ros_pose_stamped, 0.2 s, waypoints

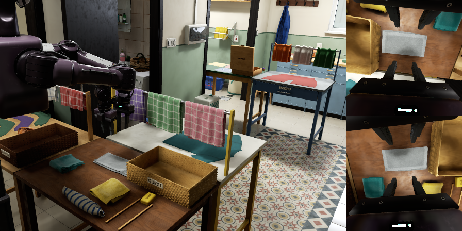R 461 33 216, 12 3 -99, 23 -97 0, 42. L 565 54 215, -12 -4 -99, -23 97 -1, 42. Base. Camera -321 -1223 839, 66 67 -34, 72 -69 3
right_pose: {position: {x: 0.4615, y: 0.0327, z: 0.2164}, orientation: {x: -0.991, y: -0.115, z: -0.063, w: 0.008}}
right_gripper: {position: 0.0422}
left_pose: {position: {x: 0.5646, y: 0.0543, z: 0.2153}, orientation: {x: 0.114, y: -0.992, z: 0.011, w: 0.060}}
left_gripper: {position: 0.0419}
base: {forward: 0.0000, left: 0.0000, turn_left: 0.000}

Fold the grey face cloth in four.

right_pose: {position: {x: 0.4670, y: 0.0260, z: 0.2137}, orientation: {x: -0.992, y: -0.113, z: -0.060, w: 0.011}}
left_pose: {position: {x: 0.5691, y: 0.0483, z: 0.2123}, orientation: {x: 0.114, y: -0.992, z: 0.007, w: 0.062}}
base: {forward: 0.0002, left: 0.0000, turn_left: -0.002}
